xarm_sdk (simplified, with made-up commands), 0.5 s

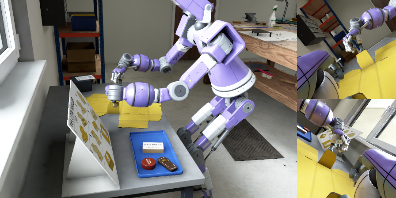R 548 -125 76, 24 45 -86, 40 76 51, 22, tips 18 23 105, 16 77 108, 6 44 75, -10 40 66. L 592 81 75, 3 -50 -86, -5 86 -50, 24, tips 18 -21 105, 16 -77 107, 6 -43 74, -10 -40 66. Base. Camera 703 1444 655, -20 -90 -39, -98 21 2
right.set_servo_cartesian([547.8, -125.1, 76.3, 149.4, 0.2, 152.4])
right.set_gripper_position(198)
right.move_thumb(17.5, 22.8, 104.7)
right.move_index(16.0, 77.0, 107.7)
right.move_middle(6.3, 43.5, 74.6)
right.move_ring(-9.9, 40.1, 65.5)
left.set_servo_cartesian([592.3, 81.3, 75.1, -149.8, 0.1, -176.3])
left.set_gripper_position(213)
left.move_thumb(17.7, -21.0, 105.3)
left.move_index(16.2, -76.8, 107.3)
left.move_middle(6.0, -43.3, 74.3)
left.move_ring(-10.0, -40.3, 66.2)
base.move(0.0, 0.0, 0.0)

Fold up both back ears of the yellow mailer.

right.set_servo_cartesian([568.0, -83.8, 38.8, 156.0, -0.3, 137.4])
right.set_gripper_position(268)
right.move_thumb(15.9, 14.5, 106.8)
right.move_index(16.0, 77.1, 107.7)
right.move_middle(5.5, 43.5, 74.2)
right.move_ring(-9.9, 40.1, 65.1)
left.set_servo_cartesian([593.3, 35.6, 38.6, -156.1, 0.0, -161.4])
left.set_gripper_position(258)
left.move_thumb(16.2, -15.0, 106.8)
left.move_index(15.8, -76.9, 107.2)
left.move_middle(6.0, -43.3, 74.5)
left.move_ring(-10.0, -40.3, 66.3)
base.move(0.2, 0.0, 0.0)
